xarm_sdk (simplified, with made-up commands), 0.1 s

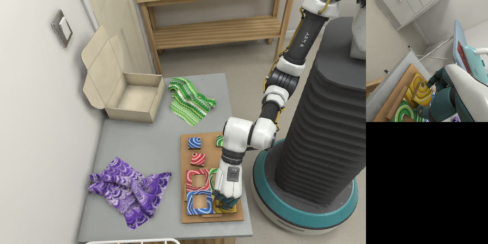R 538 -300 838, 19 -28 -94, 88 47 4, 24, tips 14 20 124, 14 73 125, 6 45 63, -10 43 56, -22 42 50. Base. Camera 820 -206 1602, -51 -35 -78, -44 89 -11
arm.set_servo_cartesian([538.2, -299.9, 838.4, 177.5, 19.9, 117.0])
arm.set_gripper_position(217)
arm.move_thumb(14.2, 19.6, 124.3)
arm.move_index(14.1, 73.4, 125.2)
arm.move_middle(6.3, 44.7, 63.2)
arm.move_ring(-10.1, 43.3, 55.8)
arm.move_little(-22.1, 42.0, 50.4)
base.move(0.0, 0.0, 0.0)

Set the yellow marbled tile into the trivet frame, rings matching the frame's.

arm.set_servo_cartesian([539.7, -300.9, 837.1, 179.8, 17.4, 117.7])
arm.set_gripper_position(83)
arm.move_thumb(17.2, 42.7, 118.6)
arm.move_index(17.9, 49.4, 118.5)
arm.move_middle(6.3, 44.2, 63.2)
arm.move_ring(-10.4, 42.7, 56.1)
arm.move_little(-21.7, 42.1, 50.3)
base.move(0.1, 0.0, 0.0)
